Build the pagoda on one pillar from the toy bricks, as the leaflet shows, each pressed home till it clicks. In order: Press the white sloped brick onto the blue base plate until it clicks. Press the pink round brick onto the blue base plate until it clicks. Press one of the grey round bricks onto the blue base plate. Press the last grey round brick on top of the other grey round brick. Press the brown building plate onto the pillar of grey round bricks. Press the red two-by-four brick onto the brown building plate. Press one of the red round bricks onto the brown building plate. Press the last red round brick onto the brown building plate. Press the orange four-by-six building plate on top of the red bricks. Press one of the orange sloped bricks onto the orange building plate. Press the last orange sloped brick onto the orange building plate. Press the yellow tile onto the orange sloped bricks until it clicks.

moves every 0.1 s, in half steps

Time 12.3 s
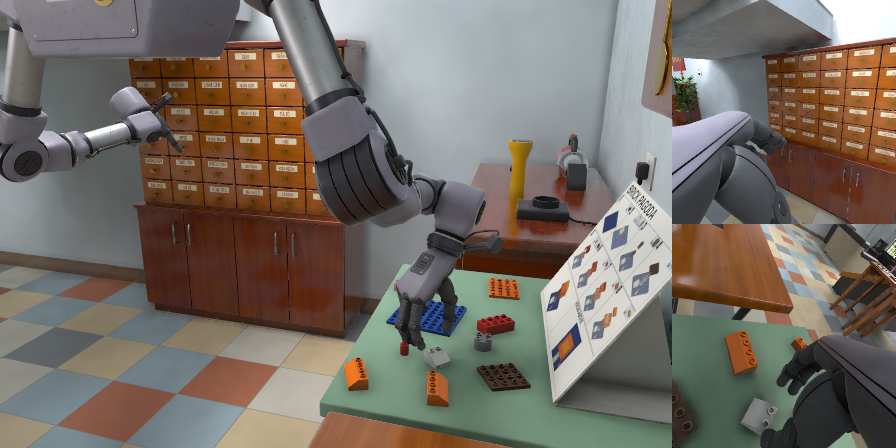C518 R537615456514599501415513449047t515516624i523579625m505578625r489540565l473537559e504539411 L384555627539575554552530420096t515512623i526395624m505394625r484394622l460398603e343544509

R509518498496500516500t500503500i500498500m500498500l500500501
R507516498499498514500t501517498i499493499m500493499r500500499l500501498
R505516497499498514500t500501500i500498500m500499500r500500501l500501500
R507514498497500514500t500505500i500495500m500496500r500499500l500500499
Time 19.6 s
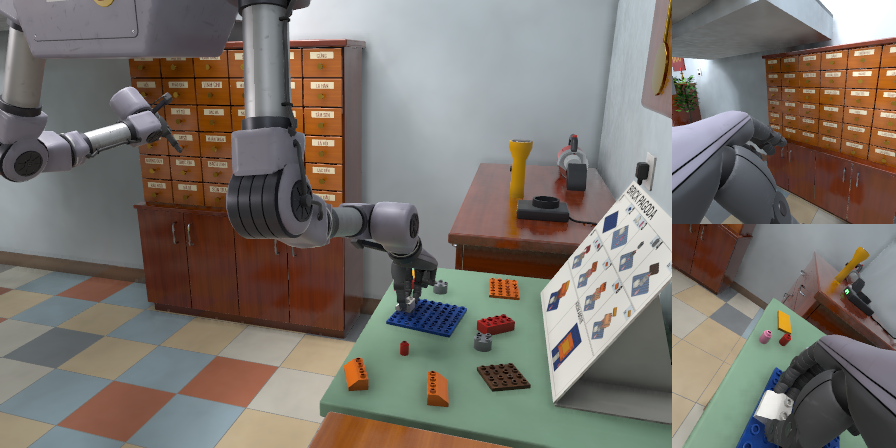C518 R532621504502600501546498589025t515526624i522566625m505566625r488543556l472540551e475548420 L384555627539575554552530420096t515512623i526395624m505394625r484394622l460398603e343544509

R500508502499500498500
R494514499499500496500
R493520496497500495500
R491522494497500495500
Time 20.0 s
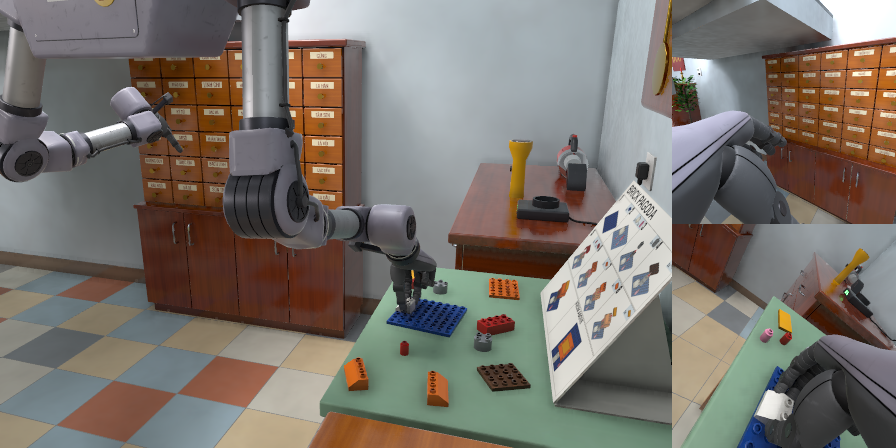C518 R532622504505600501546497589025t515526624i522566625m505566625r488543556l472540551e474548421 L384555627539575554552530420096t515512623i526395624m505394625r484394622l460398603e343544509

R491520494t503531489
hold
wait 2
R495514495t504537485i498479493m500482493
R499508498499500504500t503530490i499484495m500486495
